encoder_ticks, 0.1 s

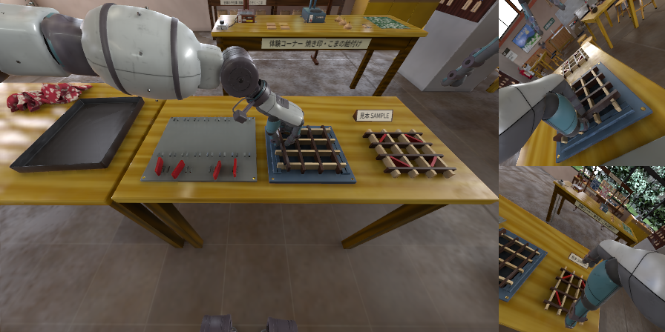R joints 125 90 -64 125 -97 80 -145, 593 -447 241, 0 0 -100, 100 0 0, 119, tips 21 -14 152, 30 130 154, 6 130 155. L joints 137 35 -106 114 96 -35 -13, 649 -86 44, 12 -7 -99, -5 100 -8, 3, tips 22 -41 153, 24 -73 155, 9 -56 79. Torso joints 284. Base. Head 3 52. Camera 252 3 418, 61 3 -79, 4 -100 0
3472,3073,1322,3467,948,2962,401,119,21,-14,152,30,130,154,6,130,155,3606,2447,838,3342,3145,1647,1896,3,22,-41,153,24,-73,155,9,-56,79,284,0,0,2048,2077,2641

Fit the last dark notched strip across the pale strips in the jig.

3471,3073,1322,3467,948,2961,401,119,21,-14,152,30,130,154,6,130,155,3612,2448,851,3336,3176,1622,1883,4,22,-41,153,24,-75,155,9,-55,84,284,0,0,2048,2077,2641
